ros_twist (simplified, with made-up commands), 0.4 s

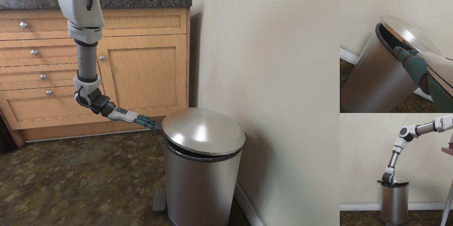R 790 -347 438, -1 -20 -98, -4 -98 20, 29, tips 56 104 74, 27 144 97, 5 152 104, -18 145 97. Camera 213 -504 805, 90 2 -43, 0 -100 -3

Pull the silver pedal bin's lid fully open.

twist: {linear: {x: -0.001, y: -0.049, z: 0.223}, angular: {x: 0.05, y: 0.00, z: 0.00}}
gripper: {position: 0.030}
thumb: {thumb_x: 0.000, thumb_y: 0.000, thumb_z: 0.000}
index: {index_x: 0.000, index_y: 0.000, index_z: 0.000}
middle: {middle_x: -0.001, middle_y: 0.004, middle_z: -0.004}
ring: {ring_x: 0.000, ring_y: 0.000, ring_z: 0.000}
